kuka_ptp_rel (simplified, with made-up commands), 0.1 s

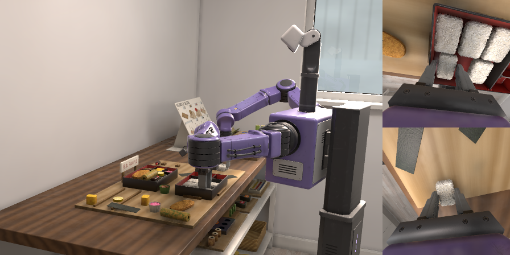R joints 122 36 51 109 88 77 -63, 472 -149 42, 0 0 -100, 99 17 0, 40. L joints 88 76 89 141 -58 -107 -67, 337 228 42, 0 0 -100, 24 -97 0, 48. Torso joints 669. Base. Camera -483 1596 542, 54 -83 -17, -83 -55 4

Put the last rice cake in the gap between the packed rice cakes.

R: GRIP(38.7)
L: PTP_REL {A1 0.57, A2 0.02, A3 0.26, A4 0.03, A5 0.98, A6 -0.55, A7 0.26}
